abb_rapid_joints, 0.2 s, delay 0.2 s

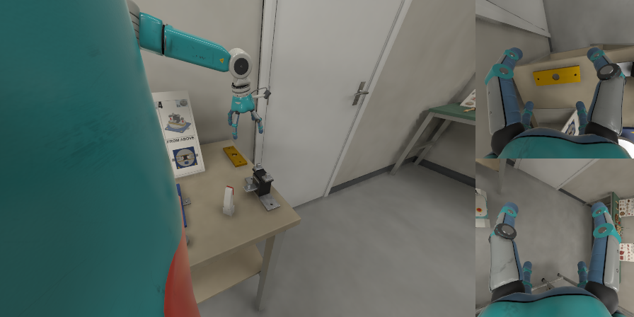R joints 1 63 43 134 -78 90 -101, 329 -371 432, 57 50 -66, 73 -67 13, 126, tips 0 -73 123, 72 0 123, 0 72 123, -72 0 123. L joints 25 81 -40 92 -108 66 -45, 434 558 143, 20 11 -97, 44 -90 -1, 119, tips 0 67 123, 66 0 123, 0 -66 123, -66 0 123. Torso joints 605. Base. Head 60 33. Camera 120 77 370, 42 72 -54, 86 -51 0
T_ROB_R: MoveAbsJ [1.2,63.4,42.8,134.3,-78.3,90.4,-101.5], vmax, fine, tool0;
T_ROB_R: g_MoveTo 126.1;
T_ROB_R: Set_thumb [0.0,-72.6,123.2];
T_ROB_R: Set_index [72.4,0.0,123.3];
T_ROB_R: Set_middle [0.0,72.4,123.3];
T_ROB_R: Set_ring [-72.4,0.0,123.3];
T_ROB_L: MoveAbsJ [25.4,80.7,-39.6,92.2,-107.9,65.8,-45.1], vmax, fine, tool0;
T_ROB_L: g_MoveTo 119.4;
T_ROB_L: Set_thumb [0.0,66.5,123.1];
T_ROB_L: Set_index [66.3,0.0,123.3];
T_ROB_L: Set_middle [0.0,-66.3,123.3];
T_ROB_L: Set_ring [-66.3,0.0,123.3];
Set_torso [604.7];
Set_base [0.0,0.0,0.0];
Set_head [59.6,32.9];

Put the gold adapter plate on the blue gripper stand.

T_ROB_R: Set_ring [-72.3,0.0,123.3];
T_ROB_L: MoveAbsJ [26.6,72.2,-42.2,71.4,-99.2,69.8,-51.6], vmax, fine, tool0;
T_ROB_L: g_MoveTo 119.2;
T_ROB_L: Set_thumb [0.0,66.3,123.4];
T_ROB_L: Set_index [66.6,0.0,123.2];
T_ROB_L: Set_middle [0.0,-66.6,123.2];
T_ROB_L: Set_ring [-66.6,0.0,123.2];
Set_base [0.1,0.0,0.0];
Set_head [59.5,32.9];
